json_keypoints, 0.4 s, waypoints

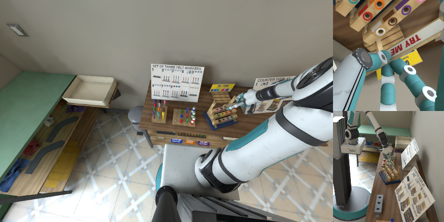R 490 -241 236, 38 14 -92, 87 28 40, 1, tips 0 -9 147, 89 -29 146, 6 6 147, -5 5 150, -98 -32 141. Base. Camera 9 192 844, 51 5 -86, 10 -99 0
{"arm": {"points": [445.0, -258.2, 345.5, 481.3, -244.4, 231.5, 499.4, -238.5, 239.9], "thumb": [0.0, -9.3, 147.0], "index": [89.2, -28.8, 145.5], "middle": [6.3, 5.9, 147.0], "ring": [-5.1, 5.3, 150.1], "little": [-97.9, -31.6, 141.4]}, "base": [0.0, 0.0, 0.000]}

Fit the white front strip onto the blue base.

{"arm": {"points": [357.9, -261.3, 296.4, 410.2, -239.2, 190.2, 425.6, -232.6, 201.1], "thumb": [0.0, 1.3, 140.3], "index": [89.2, -28.7, 145.6], "middle": [-0.8, -1.9, 140.3], "ring": [3.9, -8.7, 141.1], "little": [-100.2, -32.3, 139.6]}, "base": [0.0, 0.1, 0.000]}
